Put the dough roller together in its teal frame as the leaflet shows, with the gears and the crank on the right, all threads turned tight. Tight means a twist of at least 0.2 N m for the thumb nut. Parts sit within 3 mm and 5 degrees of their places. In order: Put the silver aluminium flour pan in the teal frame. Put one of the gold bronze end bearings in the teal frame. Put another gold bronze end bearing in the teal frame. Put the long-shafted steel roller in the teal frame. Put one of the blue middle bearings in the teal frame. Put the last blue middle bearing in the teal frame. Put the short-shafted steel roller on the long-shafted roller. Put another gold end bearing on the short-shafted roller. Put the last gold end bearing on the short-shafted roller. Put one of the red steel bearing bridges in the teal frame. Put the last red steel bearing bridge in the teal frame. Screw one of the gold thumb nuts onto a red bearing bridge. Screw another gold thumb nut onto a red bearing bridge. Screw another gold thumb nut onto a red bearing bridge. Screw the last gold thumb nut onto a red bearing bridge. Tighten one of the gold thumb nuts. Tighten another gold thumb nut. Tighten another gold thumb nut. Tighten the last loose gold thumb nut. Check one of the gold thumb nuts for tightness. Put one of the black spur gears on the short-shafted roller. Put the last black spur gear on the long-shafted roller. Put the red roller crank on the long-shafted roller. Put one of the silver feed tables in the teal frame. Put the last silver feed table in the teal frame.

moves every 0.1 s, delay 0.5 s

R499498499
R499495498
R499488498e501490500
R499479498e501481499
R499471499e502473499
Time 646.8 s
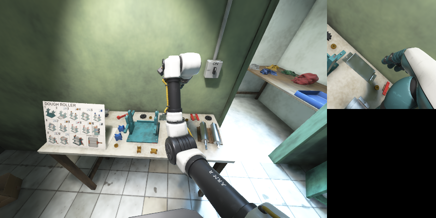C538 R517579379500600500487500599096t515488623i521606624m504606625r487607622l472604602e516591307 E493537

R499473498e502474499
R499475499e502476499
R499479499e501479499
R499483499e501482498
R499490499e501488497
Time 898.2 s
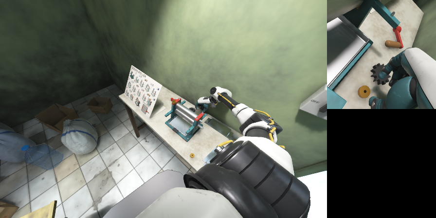C548 R572661397500600500421500561022t515521624i515572626m506544574r490540566l479540559e591590307 E466547

R499514498
hold
hold
hold
hold
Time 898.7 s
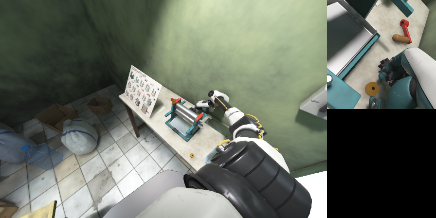C548 R572672397500600500420500560022t515521624i515572626m506544574r490540566l479540559e583597310 E466547

R499498498
Rt500506500i499494500
hold
Ri500494500
Rt500505500i500493500
Rt500504500i501493500
Rt500501500i500497499
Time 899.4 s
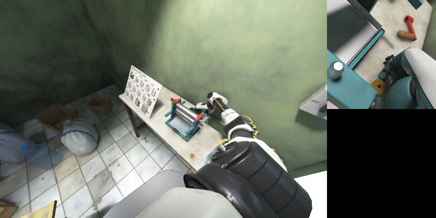C548 R572676397500600500420500560022t515521624i515572626m506544574r490540566l479540559e580599311 E466547

Rt501505499i501493498m500500499l500500499
Rt501510497i501490496m500500497r500500497l500500497
Rt501513496i502488496
Rm500500497r500500497
Rt501513497i502488497m500500497r500500497l501500498
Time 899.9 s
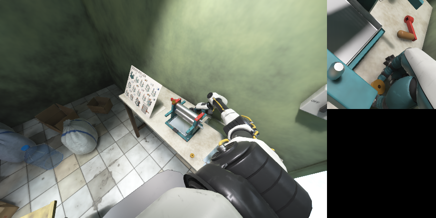C548 R572676397500600500420500560012t515528625i515566626m506544574r490540566l479540559e580599311 E466547

Rt501512497m500500497l501501498
Rm500500497r500500497l500500498
Rt501512497m500500497r500500497l500500498
hold
Rm500500497r500501497l500501498
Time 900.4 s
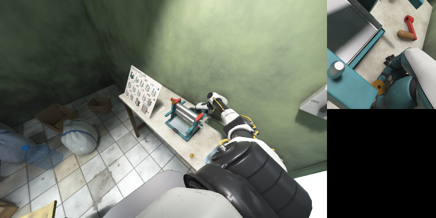C548 R572676397500600500420500560011t515528624i515564625m506544571r490540563l479540557e580599311 E466547

hold
Rm500500497l500501498
R498496498
Rm500501498r499501499l500501499
R499497498
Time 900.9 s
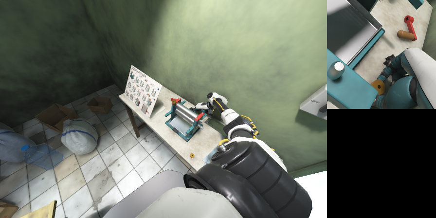C548 R572676397500600500420500560011t515528624i515564626m506544566r490540559l479540553e580599311 E466547

hold
Rr500502499
R499496499
R499488499
R498479499
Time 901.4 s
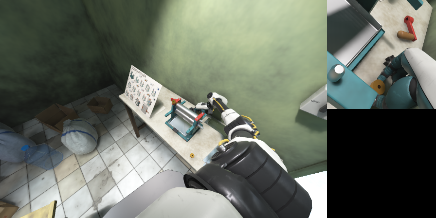C548 R572676397500600500420500560011t515528624i515564626m506545563r490542556l478542551e580599311 E466547

R495474500499502500500
R490473503497505500500
R482470507495509500500
R475468510494512499500
R471467510494514498500
R470466509494516497500
R471466506495518497500
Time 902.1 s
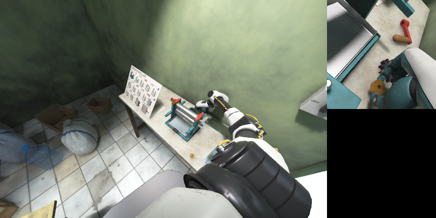C548 R571670398500600499421501561011t515528624i515564626m506545562r490543556l478542551e584596309 E466547

R472466504497518496500
R473466502499518496500
R472465500500518496500
R471463498502518497500
R470461496504518497500
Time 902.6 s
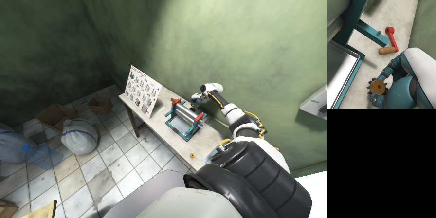C548 R559655402502599489436509576011t515528624i515564626m506545562r490543556l478542551e584596310 E466547

R470459492506517499500
R469460489507516501500
R471465486507513502500
R473474484506511502500
R482494488504507502500
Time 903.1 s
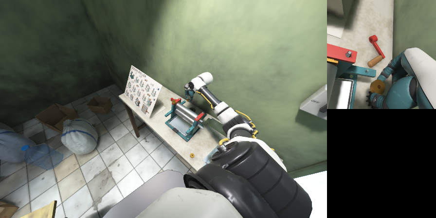C548 R545637403504599487464514592011t515528624i515564626m506545562r490543556l478542551e578599312 E466547

R492512494502503501500
R498514497
hold
hold
R499498499
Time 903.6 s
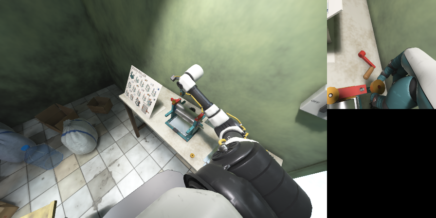C548 R531620398500600498489502599011t515528624i515564626m506545562r490543556l478542551e571605312 E466547

hold
hold
R500498499500501500500
R500499500
hold
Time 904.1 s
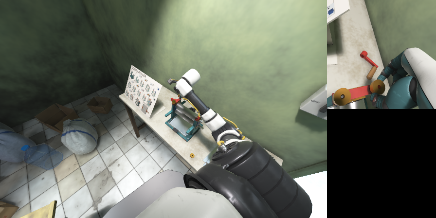C548 R529623397499600500492500600011t515528624i515564626m506545562r490543556l478542551e570609310 E466547

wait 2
R499499499
R499501499
R499502499
R499502499
R499502499
R500502499
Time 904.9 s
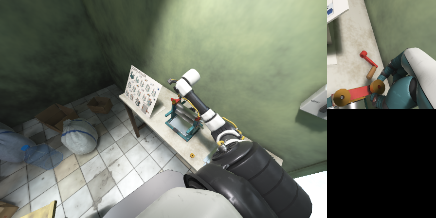C548 R529624397499600500493500600011t515528624i515564626m506545562r490543556l478542551e569609310 E466547

R500502499
R500502499
R499502498
R499502498
hold
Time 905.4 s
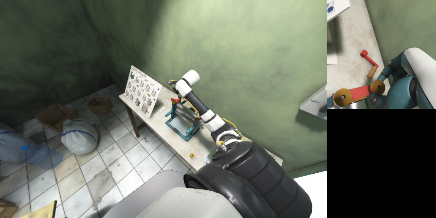C548 R529625397499600499493500600011t515528624i515564626m506545562r490543556l478542551e569609309 E466547

R499500499
hold
hold
Rt503512497
Rt502509498i501490498
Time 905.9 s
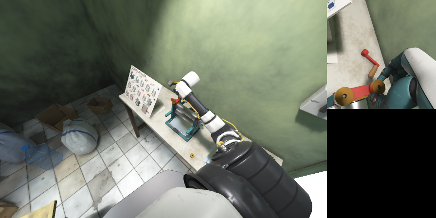C548 R529627397499600500493500600011t515528624i515564626m506545562r490543556l478542551e569610308 E466547

Rt500503499i500497499
R499498498501500499500t500499500i500501500
R499499495t500497500i500503500
R500499491t500495500i500505500
R508498487i500504499m500499505r500498504l501498502
R516499484m500499506l500499503
R511499480t500499500m500500506r500498507l501498506
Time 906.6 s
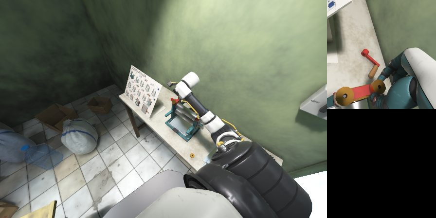C548 R529628397499600500493500600012t515528624i515565626m506545562r490543556l478542551e569610308 E466547

R499499477i501492499m500500506r500500504l500499504
R484498483i502492499m500500505r500500502
R475498492i502492499m500499504r500500502l500500502
R472498506i502494499m500500502
R482499518m500500502r500500502
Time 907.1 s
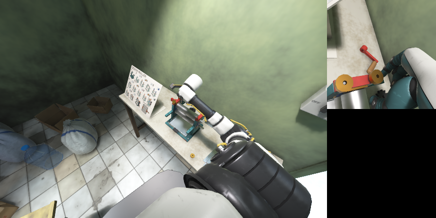C548 R533628392501600501493499600022t515523624i514577626m506544567r490541559l478541553e578607305 E466547

R499500522i500502501r500500502l500500501
R515500517i499503501l500500501
R524499504
R526498491r500499501
R514498479
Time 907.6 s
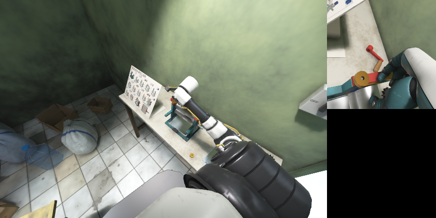C547 R525628389500600501493499600017t515523624i516567624m506543573r490541564l478539558e572612304 E466547

R498498475i500494499
R482498482i500495500
R473498493i501494500
R473499507
R484501519
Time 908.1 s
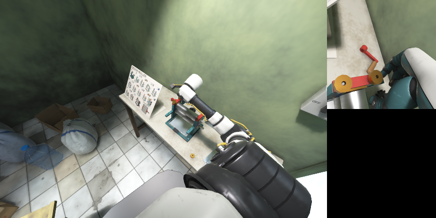C548 R533628392500600500493500600021t515523624i515574626m506544574r490540566l478539559e578606305 E466547

R501500521i500502500
R516499516i500504500
R524498503
R526498491i498503500
R514498479
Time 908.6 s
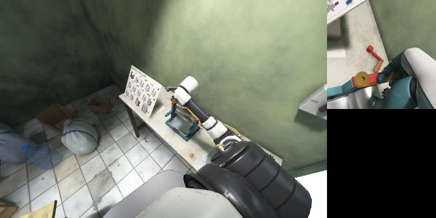C547 R526628389500600501493499600017t515523624i515567625m507544574r490540566l478540559e572612304 E466547

R498498475i499494499
R482498482i500495499
R473499494
R474499508
R484500519i500501501
